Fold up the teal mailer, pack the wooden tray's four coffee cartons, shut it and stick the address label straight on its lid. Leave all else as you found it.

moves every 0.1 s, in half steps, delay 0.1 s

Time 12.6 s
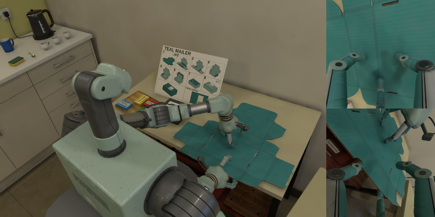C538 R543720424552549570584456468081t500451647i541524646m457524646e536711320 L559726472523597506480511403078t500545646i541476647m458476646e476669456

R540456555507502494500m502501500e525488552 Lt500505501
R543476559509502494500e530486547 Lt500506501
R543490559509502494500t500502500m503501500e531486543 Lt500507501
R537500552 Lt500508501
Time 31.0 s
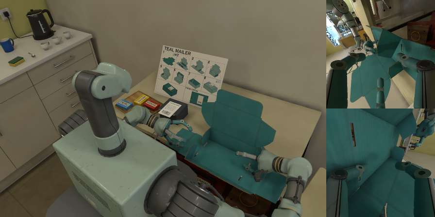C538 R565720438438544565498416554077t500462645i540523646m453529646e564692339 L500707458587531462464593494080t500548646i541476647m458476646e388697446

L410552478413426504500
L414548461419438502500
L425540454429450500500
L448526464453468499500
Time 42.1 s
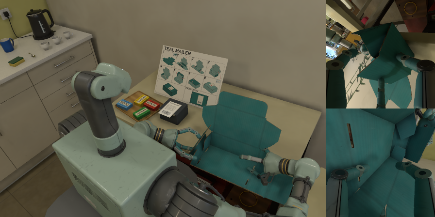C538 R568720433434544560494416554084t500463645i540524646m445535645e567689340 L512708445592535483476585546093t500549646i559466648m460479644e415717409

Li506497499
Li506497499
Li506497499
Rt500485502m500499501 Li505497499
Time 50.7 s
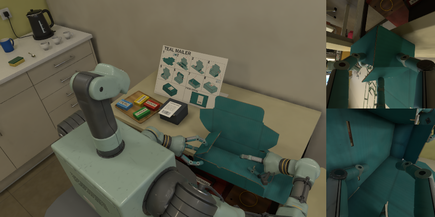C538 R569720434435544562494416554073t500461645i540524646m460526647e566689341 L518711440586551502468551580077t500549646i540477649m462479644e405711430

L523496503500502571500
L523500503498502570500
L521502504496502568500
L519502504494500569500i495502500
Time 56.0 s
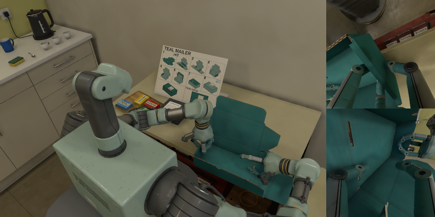C538 R569720434434543561495416554072t500462645i540524646m461525647e567689340 L522720451503600498416504555003t500515643i504496642m494496643e454679464

L495484507
Lt500478487i473518474
L495486507m529517474
Li472518473
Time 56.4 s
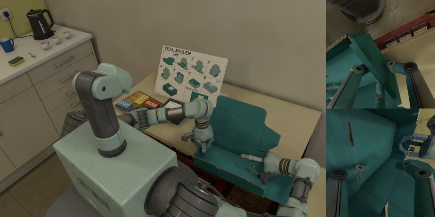C538 R569720434434543561495416554072t500462645i540524646m461525647e566689340 L522720451503600498416504555003t500515643i504495643m494495643e454679464

L495496507t500478486i472519473m529518473
L495506507
L497518507
L497522505
L497522505
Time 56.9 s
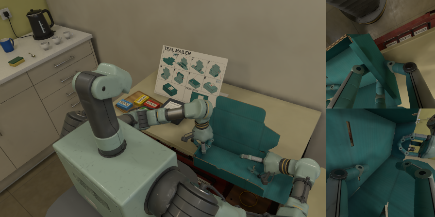C538 R569720434434544561495416554072t500462645i540524646m461525647e566689340 L522721452503600498416504554003t500515643i504495643m494495643e453680464

hold
hold
hold
L497504505t500481489i476516479m525515479
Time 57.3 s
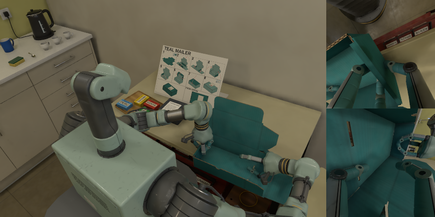C538 R569720434434544561494416554072t500462645i540524646m461525647e566689341 L522722452503600498416504554002t500515643i504496643m494496643e453681463

L497498505t500493497i490507494m510506494
L497492505t500501500i500500501m499500500
L497486505t500502500i501499500m498499500e503492504
L497468505t500502499i502499499m498499499e505480513
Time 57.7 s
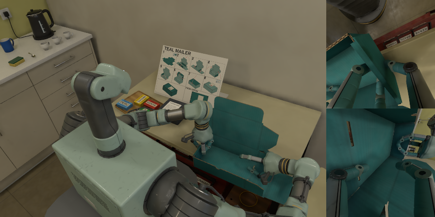C538 R569720434434544561494416554072t500462645i540524646m461525647e567689341 L522722452503600498416504554006t500517644i505494644m492494644e453680463

L497446507t500503500i503499499m498500499e509462525
L498420509t500513502i518492501m485493501e512436540
L497406513500500502500t500519502i528488501m475488501e512422547
L488422519503500504500t500515502i529488500m474488501
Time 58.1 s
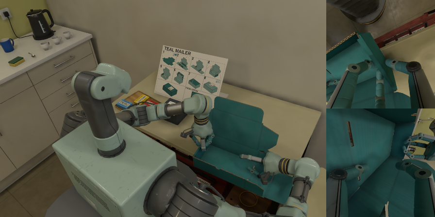C538 R569720434434544561494416554072t500462645i540524646m461525647e567689341 L521713453503600498416503554026t500525645i515489645m484489645e454675467

L480452521504500507500t500506501i513494501m487494501
L479488517t500501501i502499501m498499501
L488510511i497501501m503501501
L495526503
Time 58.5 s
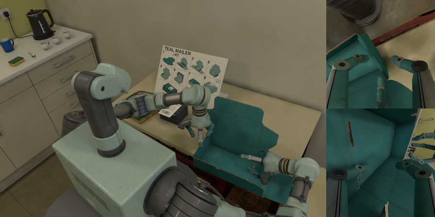C538 R569720434434544561494416554072t500462645i540524646m461525647e567689341 L519705456500600500416500554059t500535647i533481646m466481646e454666473

L500534500
L502534500
L500532500
L498530500i499500501
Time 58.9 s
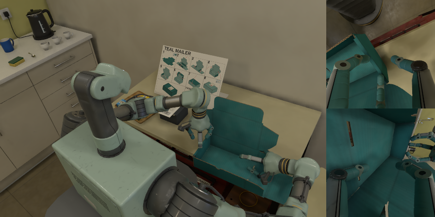C538 R569720434434544561494416554072t500462645i540524646m461524647e567689341 L519709456501600500416501555056t500536647i532482645m469483646e453668472

L496530501
L496528501i498499502m500499502
Rm508493499
Rm509492499 Li497499503
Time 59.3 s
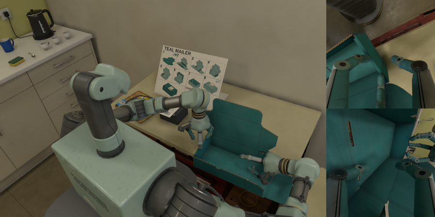C538 R569720434434544561494416554070t500462645i540524646m463523647e567689341 L519709456502600499416502555056t500536647i533483645m469483645e452670471

Rm510491499 Lm500498503
Rm510491499
Rm511491498 Li497498503m500497503
Rm511490498
Rt500486502m507494499 L496516501i496497503
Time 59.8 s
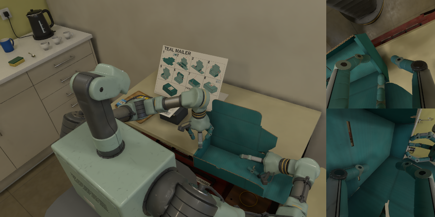C538 R569720434434544561494416554069t500462645i540524646m465522648e566689341 L519709456502600499416502555055t500536647i532483646m469484646e453670471

Rt500498500m501499500 L498484498m500496502e509482506
Rt500499500i501501500m499501500 L518460486e532462506
Rt500496500i503502500m497500500 L561454459i497498501m500497501e574458485
Rt500493500i504502500m497501500 L599472435i501501499m500501499e607472455
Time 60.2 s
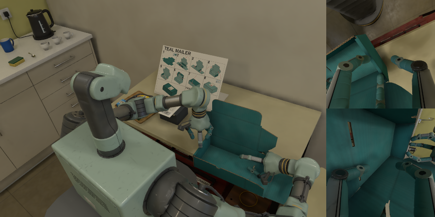C538 R569721434435546560494417556069t500465645i541524646m463524648e567689340 L520706456500600499416500554056t500536647i529480649m469480648e457665472

Rt500491501i503501500m497501500 L611522426i502502498e609514424
Rt500490501i499500500m497501500 L596568441e583554409
Rt500488501i498499500 L558608466m500501499e541586410
Rt500487500m498499500 L526618488e509592423
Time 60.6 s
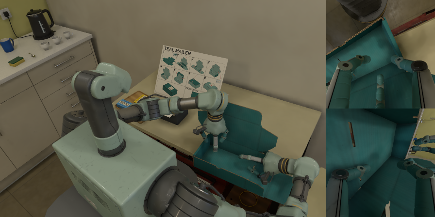C538 R569721434435546560493417556073t500465645i544526646m461526648e567689340 L535708446499600500416499554055t500536647i530482647m469481647e470667462

Rt500485500 L504604499e492578442
Rt500484500 L498576502
Rt500483501 L498550502
R498516492t500482501 L500534500
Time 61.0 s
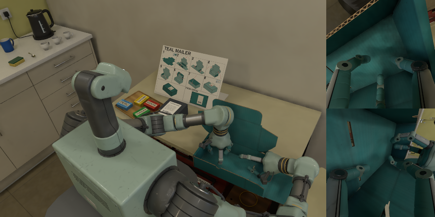C538 R569721434435546560493417556073t500464644i542525646m459525648e567689341 L538725444499600500416499554055t500536647i531482647m469482647e471679452

R502500489t500480501 L500518500
R506486489t500479501 Li500499500
R514474487t500479501m501500500
R530470486496502509500t500481501 Li500498501
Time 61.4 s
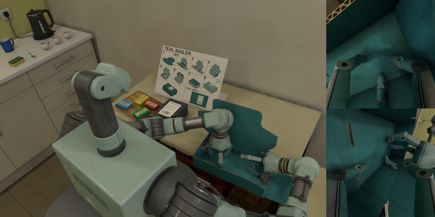C538 R569720433434545560493417555076t500459644i542525646m459525648e567689340 L539728444500600500416500554055t500536647i531483646m470483646e470681450

R561470479478504521500 Lm499498501
R579474478465506530500t500493500 L494512501i500497501m498498501
R564480485468504525500t500499500 L489512506m498497501
R528490498480502514500t500509501m499500499 L480512514500502500500i499496501
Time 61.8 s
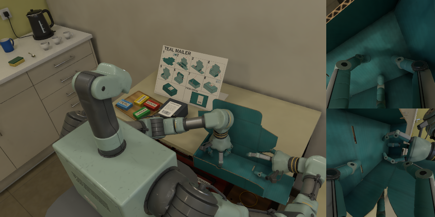C538 R578715429430544556504424564088t500441645i542525646m459525648e574679345 L539728444500600500416500554055t500536647i532484646m470483646e470681451

R496498509489500504500t500511501i500499500 L468512525500504500500
R481502518490498500500 L455512538t500501500
R476502521488498500500t500504501 L445512550502506502500t500503501i499500501m497500502
R472502524486496501500 L440514553500506502500i499501501
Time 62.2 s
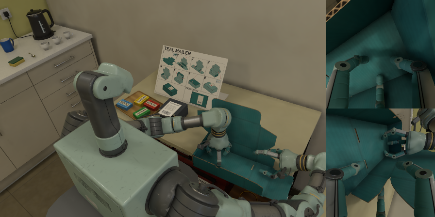C538 R580715430428545553507429570081t500451646i542524646m459525647e574678347 L537728447500600500417500556056t500534646i531479646m470480646e467682453

R472504524486496501500m500499500 L440514553500508502500t500504501
R475504519486496501500 L443514549500506502500i500502501m497501501e453512520
R481504516 L453514538t500505500i500503501e464512512
R486500511494498501500t500499500 L465514528i500504501e475512505
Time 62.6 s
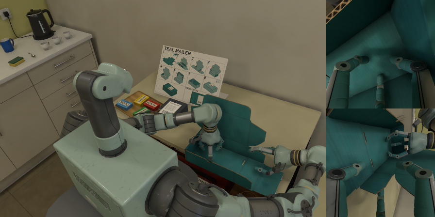C538 R576716434427549548506434575080t500453647i542524646m458524647e573677352 L529728455501600500419501559056t500534647i531479646m469481647e459682458

R491500506496500501500 L475514517m497501501
Li501504501
hold
Lt500503501i501504501
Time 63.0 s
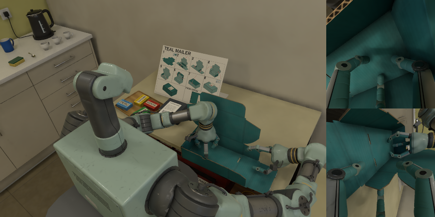C538 R574717435426550546506437577081t500452647i542524646m458524647e573676354 L526728458501600499420501560056t500536646i530481646m469482646e456683460

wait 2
Li502505501
hold
Lt500502501
R496498501 L490514502i502504501
hold
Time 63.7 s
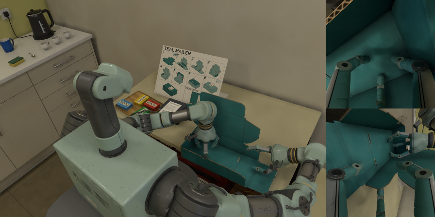C538 R574717435426550546506437577081t500452647i542524646m458524647e573676354 L525728458501600500420501560056t500537647i530482647m469482647e456682460

hold
R503502504500496498500 L494516501500502502500
R506504501500492498500 L498520500i503504501
R489504478500490498500 Lm498499501
R466500452498490500500 Lt500500501
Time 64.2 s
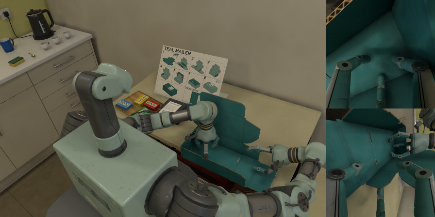C538 R575717435426550544503437577081t500452647i542524646m458524647e573675356 L526728458500600500420501560056t500538647i531483647m469484647e456682460

R440500437496492501500 Lt500499500
R425496444496492503500 Lm497497501
R410496470496492503500 Li502502501m497496502
R403496495497494505500 Lt500498500i502501501
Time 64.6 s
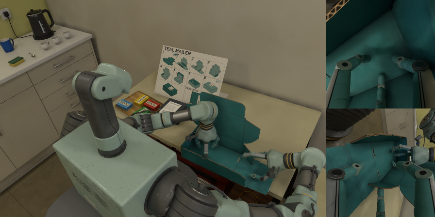C538 R566717426424551540500438578082t500452647i542524646m457525647e573680345 L526728458500600500420500560056t500538647i532484647m470484646e457682460

R402496528496508509500 Lt500497500m496495502
R405496554495524515500 Li501500501m496494502
R420494578495548524500m503499500 Lt500497500
R435492591496566531500 Lt500497500m495494502
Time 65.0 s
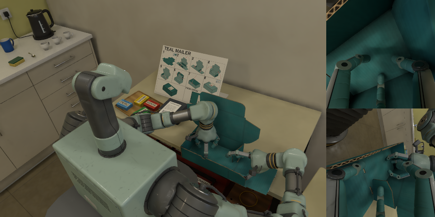C538 R550717431423548543508440580081t500452647i542524646m458524647e569686340 L526728458500600500420500560056t500537647i532483647m470484646e457682460

R461492588498568531500 Lt500497500i501500501
R481492575501560526500 Lt500497500m495494502
R496494552502538518500m500501499
R499496527502520510500 Lt500497500i500500501m494493502
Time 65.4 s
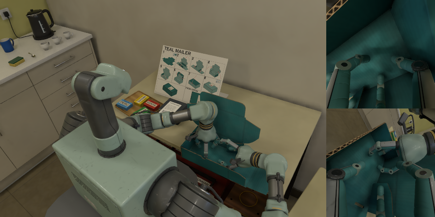C538 R544715446438536570547446570079t500452647i542524646m460523647e558697339 L526728458500600500420500560056t500537647i532482647m470483647e457682460

R500498510
Rm498502500 Lt500497499m494493501
Rm498503501 Lm493493501
Lt500497499
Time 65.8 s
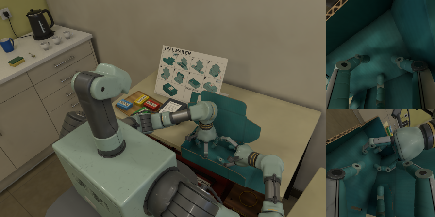C538 R544715447440534572550446568079t500452647i542524646m461522646e557698338 L526728458500600500420500560055t500536647i532482646m470482646e457682460

Rm497504501 Lt500498500
hold
Rm497503500
R502500498500496498500m497503500 Li499499501m496495502
R505502466500474488500 Lt500499500
R514504430501446475500 Lm497497502
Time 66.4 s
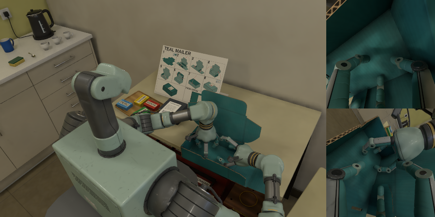C538 R544715447439534572550446568080t500452647i542524646m459524647e557698339 L526728458500600499420501560057t500535646i532482646m467480646e457682459

R546504395503424465500 Lt500500501m498497502
R577504380506418462500 Lm498498502
R593492389516440468500 Lt500501501m499498502
R587480407530468476500m501499500
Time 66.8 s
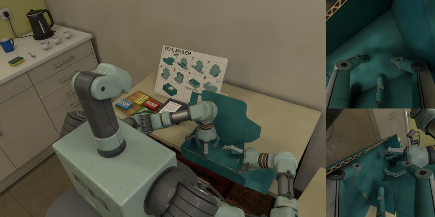C538 R549717433425545549516440578082t500452647i542524646m457526647e567689339 L526728458501600500420501560057t500534647i532482646m467480647e457682460

R570470422543490479500m501498500 Lm499499502
R551468428552502477500 Lt500501500i498498501m499499502
R512476418565504466500m501499500
R472486402573504456500e446536327 Lt500501500m500499501
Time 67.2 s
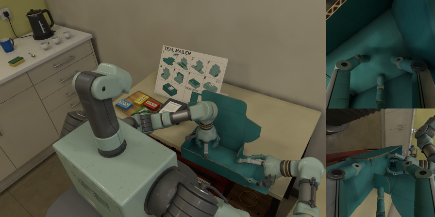C538 R562713418426546549496424565082t500452647i542524646m458525647e571685328 L526727458501600500420501560057t500535647i532483646m467481647e457682460

R438496417564502456500e436536346 Lt500501500
R427500464543502469500e445532411 Li497497501
R446502523520498486500e467530501 Lm501499501
R487500566508494498500 Lt500501500m502500501
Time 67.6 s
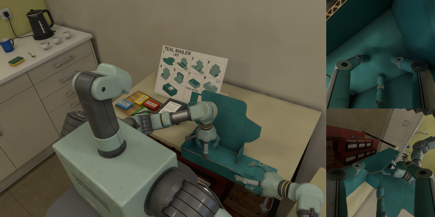C538 R556712406437541566477409536081t500452647i542524646m458524647e562691304 L526728458501600500420501561057t500535647i532483646m467481647e457683459

R518498588502490502500 Li498496501
R526496595503488504500 Lm503500501
R505496595503488504500 Lt500502501
R478496592503486504500 Lm503501501
